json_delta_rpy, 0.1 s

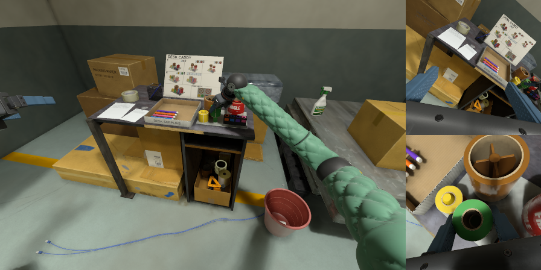R 920 -194 88, 51 30 -81, 51 -86 0, 54. L 603 386 288, 90 -21 -38, -8 -94 33, 110. Base. Camera 147 -11 485, 80 -12 -59, -14 -99 0

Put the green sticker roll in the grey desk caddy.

{"right": {"position": {"x": -0.1, "y": 0.0, "z": -12.1}, "grip": 0.40}}
